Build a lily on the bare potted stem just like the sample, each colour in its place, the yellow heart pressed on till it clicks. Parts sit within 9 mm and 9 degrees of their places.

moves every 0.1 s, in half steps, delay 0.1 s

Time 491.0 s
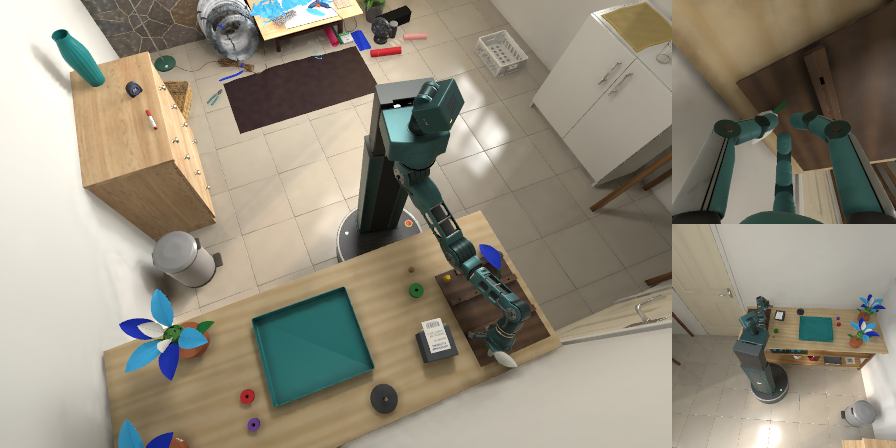C566 R643853276518598492556496583018t500483652i515509653m485509652e609810350

hold
hold
hold
Rt500497499i497499500m503499500
hold
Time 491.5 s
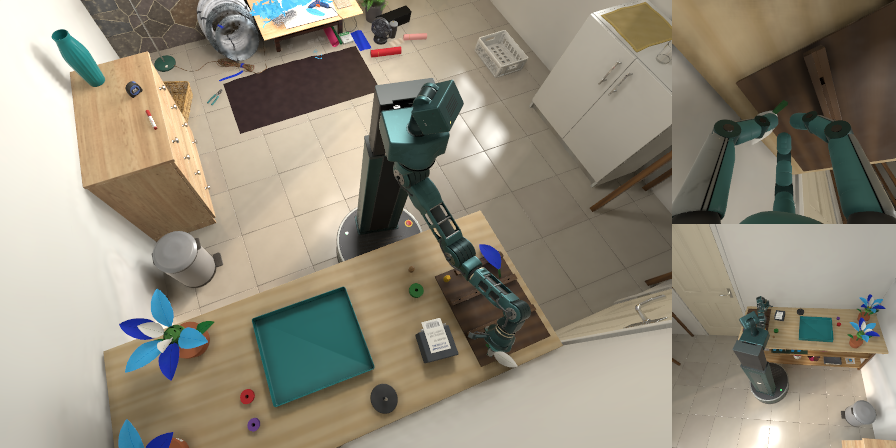C566 R643853276518598492556496583018t500483652i515509653m485509652e609809350

Rt500497499
Rt500495500i497499500m503499500
Rt500494501
Rt500494501i497499500m503499500
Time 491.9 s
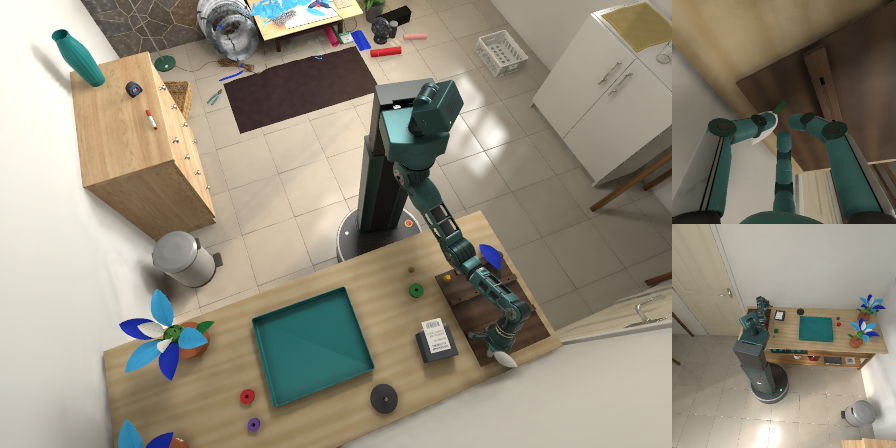C566 R643853276518598492556496583017t500478652i512507653m488507652e609809350

Rm503499500
Ri497499500
Ri497498500m503499500
hold
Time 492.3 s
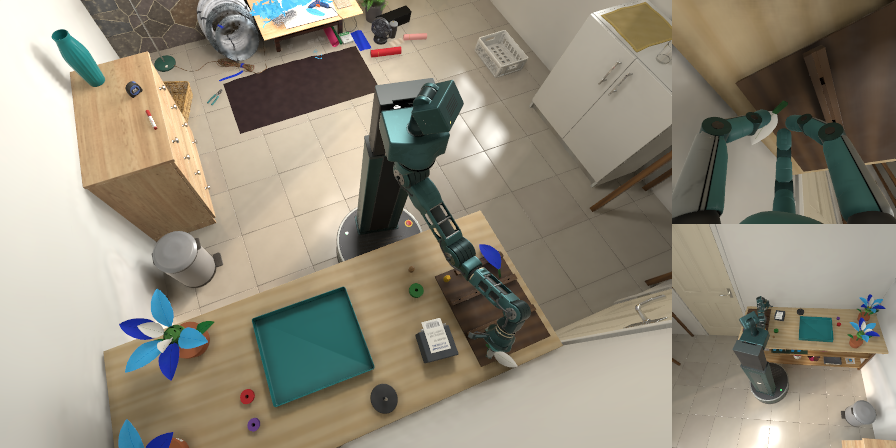C566 R643853276518598492556496583015t500473652i509505653m491505652e609809350

Rm502499500
hold
R500502500
R501514502
R504528503
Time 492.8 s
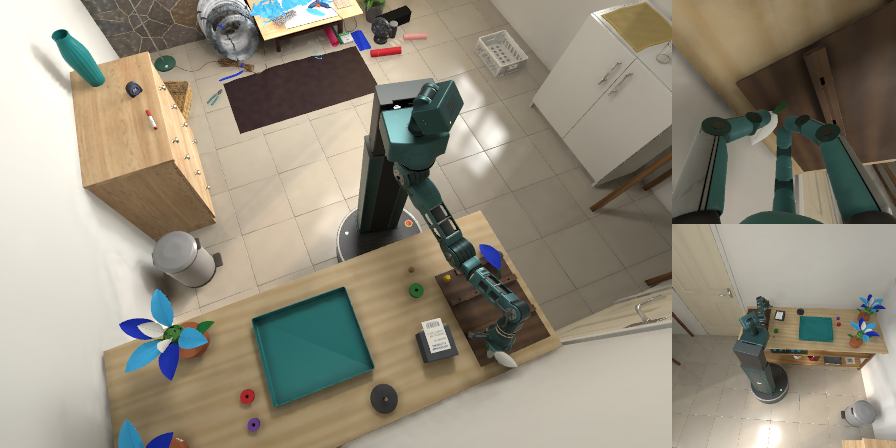C566 R643854276518598492556496583013t500473652i508504653m492504653e608810350

R507536501
R508536498
R506530499
R504524500
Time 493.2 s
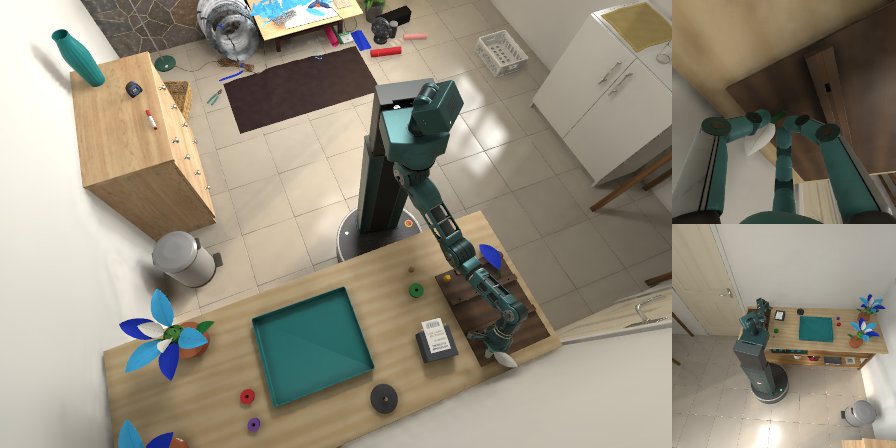C566 R644861276518598492556496583013t500473652i508504653m492504653e609811351

R503516498
R503510498
R502504499
hold
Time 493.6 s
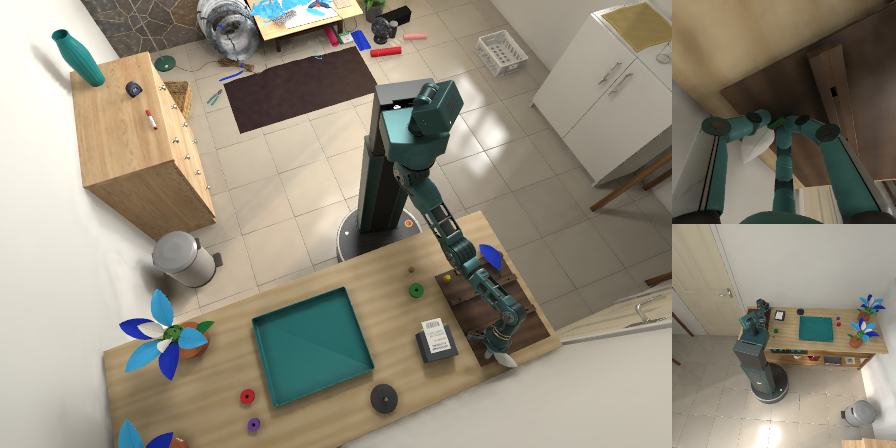C566 R645864276518598492556496583013t500473652i508504653m492504653e609810351

hold
Rt500503502
hold
hold
Rt500505500
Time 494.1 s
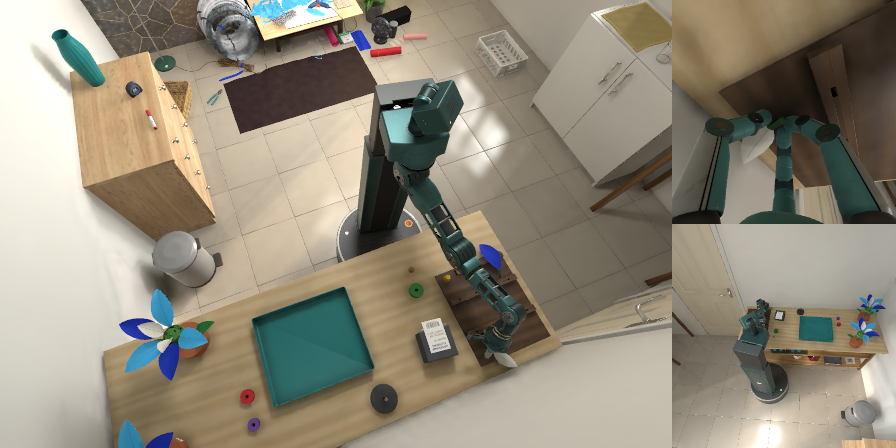C566 R645864276518598492556496583012t500475654i508504653m492504653e609810351

Rt500506499
Rt500506499
Rt500506499
Rt500506499
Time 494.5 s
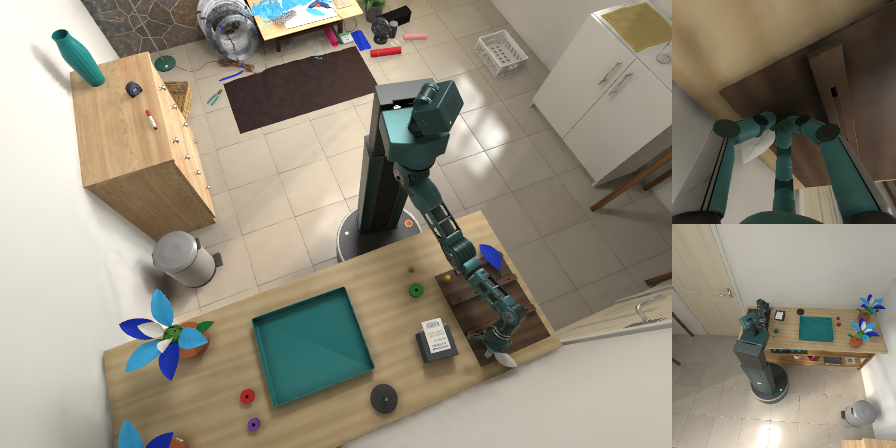C566 R645864276518598492556496583008t500481654i508505653m492505653e609810351

Rt500507498i499499499
Rt500508497m502499499
Rt500510496
Rt500510495i497499498m503498498
